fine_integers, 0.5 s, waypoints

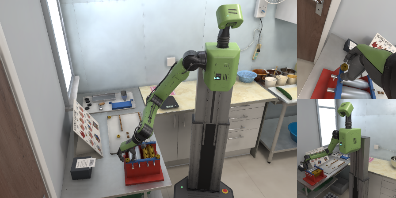R 404 -510 1000, -1 -4 -100, 7 -100 3, 39, tips 15 16 124, 24 70 125, 6 71 124, -10 40 65. Base. Camera 1412 -212 1973, -86 -14 -49, -14 99 -3
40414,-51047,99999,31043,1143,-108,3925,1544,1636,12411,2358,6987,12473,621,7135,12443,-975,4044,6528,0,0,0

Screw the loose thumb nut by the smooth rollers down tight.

40655,-50633,99879,30905,2409,-118,2311,1543,2370,12446,2356,6060,12560,621,6281,12528,-975,4043,6659,4,0,-2
